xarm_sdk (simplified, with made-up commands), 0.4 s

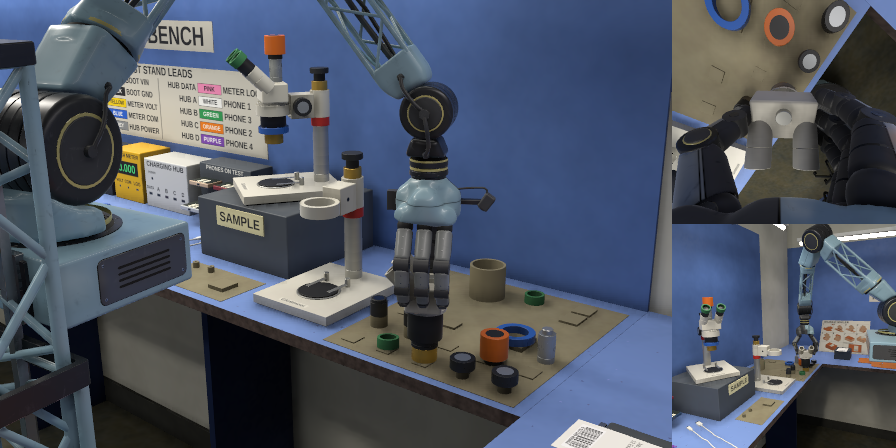R 540 -270 135, -2 -2 -100, -93 -36 3, 78, tips 0 -52 176, 30 48 178, 0 49 178, -30 50 178. Base. Camera -526 -855 599, 78 56 -29, 58 -82 -2
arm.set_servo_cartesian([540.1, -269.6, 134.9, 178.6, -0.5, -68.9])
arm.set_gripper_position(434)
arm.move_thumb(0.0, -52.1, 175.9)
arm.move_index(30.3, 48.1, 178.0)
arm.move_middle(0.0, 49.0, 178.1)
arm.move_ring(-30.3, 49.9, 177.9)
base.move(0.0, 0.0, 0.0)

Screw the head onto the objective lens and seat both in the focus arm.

arm.set_servo_cartesian([541.0, -268.4, 163.9, 178.9, -0.5, -68.7])
arm.set_gripper_position(351)
arm.move_thumb(0.0, -22.6, 170.8)
arm.move_index(30.3, 32.6, 176.1)
arm.move_middle(0.0, 32.5, 176.3)
arm.move_ring(-30.3, 32.1, 175.5)
